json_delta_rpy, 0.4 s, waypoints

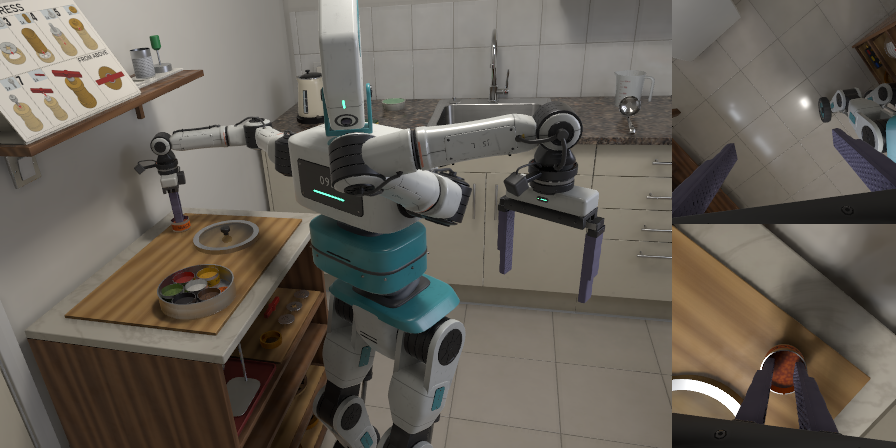R 166 -738 48, 0 0 -100, -52 -86 0, 26. L 138 506 288, 0 0 -100, 0 -100 0, 128. Base. Camera 909 885 811, -59 -68 -44, -72 69 -9

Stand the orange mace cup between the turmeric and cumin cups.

{"right": {"position": {"x": 13.4, "y": 28.6, "z": 50.0}, "rotation": {"roll": -0.3, "pitch": 0.1, "yaw": 0.2}, "grip": 0.24}, "left": {"position": {"x": 0.4, "y": -0.4, "z": -0.1}}, "base": {"forward": -0.2, "left": -0.1, "turn_left": 0.0}}
